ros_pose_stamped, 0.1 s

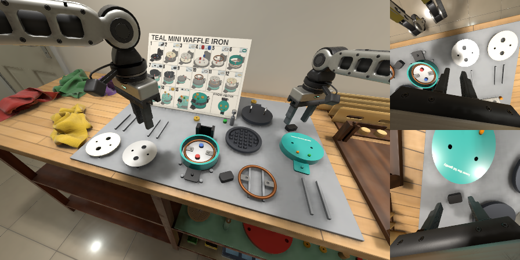R 574 -359 59, 0 0 -100, -22 97 0, 61. L 440 140 151, 0 0 -100, 64 77 0, 26. Base. Head 1 42. Camera 124 2 407, 74 1 -67, 2 -100 0
right_pose: {position: {x: 0.5740, y: -0.3593, z: 0.0591}, orientation: {x: 0.112, y: -0.994, z: -0.002, w: 0.000}}
right_gripper: {position: 0.0607}
left_pose: {position: {x: 0.4397, y: 0.1403, z: 0.1510}, orientation: {x: -0.339, y: -0.941, z: 0.001, w: 0.001}}
left_gripper: {position: 0.0258}
base: {forward: 0.0000, left: 0.0000, turn_left: 0.000}
head: {pan: 0.018, tilt: 0.733}

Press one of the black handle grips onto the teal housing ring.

right_pose: {position: {x: 0.5750, y: -0.3586, z: 0.0458}, orientation: {x: 0.105, y: -0.994, z: 0.003, w: 0.000}}
right_gripper: {position: 0.0496}
left_pose: {position: {x: 0.4397, y: 0.1403, z: 0.1509}, orientation: {x: -0.339, y: -0.941, z: 0.001, w: 0.001}}
